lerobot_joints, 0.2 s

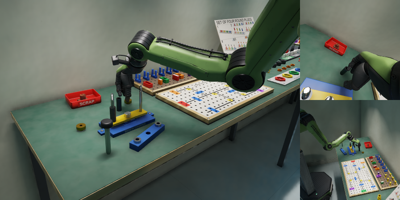R joints 11 26 91 -75 47, 526 -393 835, 1 1 -100, 70 -71 1, 33, tips 15 23 125, 24 71 126, 7 70 126, -10 40 66. Torso joints 747. Base. Camera 208 303 1174, 28 -86 -42, -95 -32 2
{"j1.pos": 10.9, "j2.pos": 26.2, "j3.pos": 91.3, "j4.pos": -75.3, "j5.pos": 47.0, "grip.pos": 34, "thumb_x.pos": 15.4, "thumb_y.pos": 22.8, "thumb_z.pos": 124.6, "index_x.pos": 23.9, "index_y.pos": 70.8, "index_z.pos": 125.6, "middle_x.pos": 6.5, "middle_y.pos": 70.4, "middle_z.pos": 125.6, "ring_x.pos": -9.9, "ring_y.pos": 40.2, "ring_z.pos": 65.5, "t1.pos": 746.8, "forward.pos": 0.0, "left.pos": 0.0, "turn_left.pos": 0.0}

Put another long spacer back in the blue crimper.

{"j1.pos": 15.6, "j2.pos": 26.4, "j3.pos": 83.6, "j4.pos": -72.9, "j5.pos": 45.4, "grip.pos": 34, "thumb_x.pos": 15.6, "thumb_y.pos": 23.1, "thumb_z.pos": 123.8, "index_x.pos": 24.0, "index_y.pos": 70.8, "index_z.pos": 125.6, "middle_x.pos": 6.5, "middle_y.pos": 70.3, "middle_z.pos": 125.7, "ring_x.pos": -10.0, "ring_y.pos": 40.2, "ring_z.pos": 65.6, "t1.pos": 746.8, "forward.pos": -0.1, "left.pos": 0.0, "turn_left.pos": 0.0}
